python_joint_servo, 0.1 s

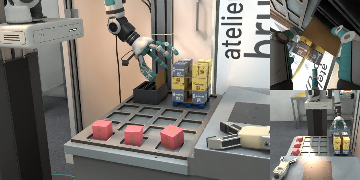R joints -49 38 132 -126 43 98, 485 282 148, 76 3 -65, 16 96 24, 137, tips 0 -76 147, 73 -24 146, 45 62 147, -45 62 146, -72 -24 147. Torso joints 694. Base. Camera 978 -974 446, -43 86 -28, 90 43 -4
arm.servo_j([-0.862, 0.670, 2.297, -2.197, 0.754, 1.703])
arm.gripper.move(0.137)
arm.move_thumb(0.000, -0.076, 0.147)
arm.move_index(0.073, -0.024, 0.146)
arm.move_middle(0.045, 0.062, 0.147)
arm.move_ring(-0.045, 0.062, 0.146)
arm.move_little(-0.072, -0.024, 0.147)
torso.move(0.694)
base.move(0.000, 0.000, 0.000)

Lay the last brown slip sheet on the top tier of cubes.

arm.servo_j([-0.864, 0.705, 2.283, -2.212, 0.767, 1.727])
arm.move_index(0.073, -0.024, 0.147)
arm.move_little(-0.073, -0.024, 0.147)
